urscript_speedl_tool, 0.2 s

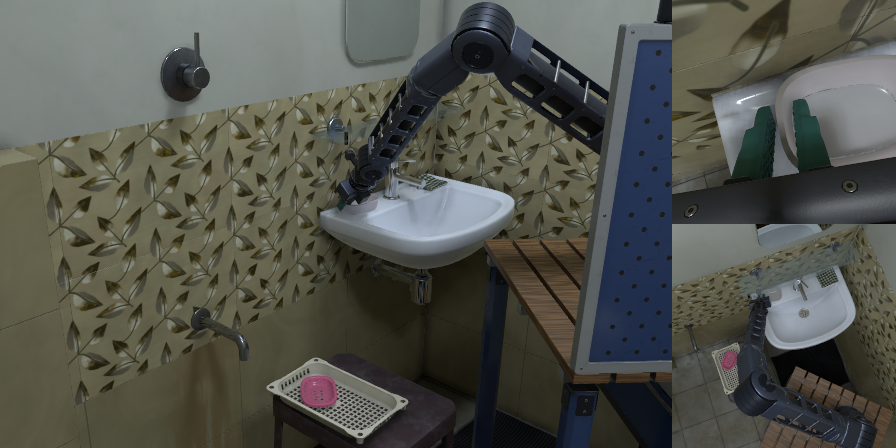R 29 657 1899, -33 73 59, 77 -16 62, 17. Camera 1501, 0 35 94, 100 -1 0

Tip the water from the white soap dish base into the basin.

speedl(in_tool([-0.002, 0.000, 0.002, 0.00, 0.00, 0.00]), a=5)
rq_move(226)
